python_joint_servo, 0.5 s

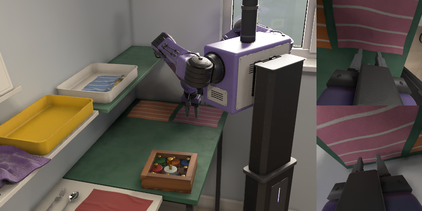R joints 101 20 36 87 -76 -60 -36, 538 -218 839, 14 -26 -95, 87 50 -1, 40. L joints 102 -8 39 86 -65 -34 32, 452 -68 840, 11 -19 -98, -87 -49 0, 41. Torso joints 837. Base. Camera -891 1138 1709, 74 -54 -41, -60 -80 -3
right.servo_j([1.759, 0.353, 0.630, 1.517, -1.322, -1.044, -0.633])
right.gripper.move(0.040)
left.servo_j([1.781, -0.139, 0.689, 1.500, -1.142, -0.586, 0.553])
left.gripper.move(0.041)
torso.move(0.837)
base.move(0.000, 0.000, 0.000)

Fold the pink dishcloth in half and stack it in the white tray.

right.servo_j([1.715, 0.353, 0.594, 1.463, -1.413, -0.983, -0.681])
left.servo_j([1.713, -0.236, 0.660, 1.375, -1.147, -0.553, 0.621])
